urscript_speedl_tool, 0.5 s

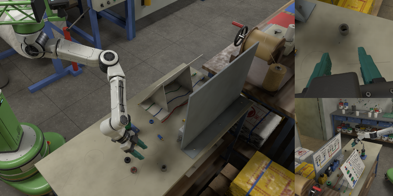R -24 1114 707, 67 73 -16, -24 1 -97, 53. Base. Camera 1231, 0 72 70, 100 0 0

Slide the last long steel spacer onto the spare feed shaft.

speedl(in_tool([0.034, 0.003, 0.163, 0.01, 0.01, -0.02]), a=5)
rq_move(111)
set_base([0.000, 0.000, 0.000])
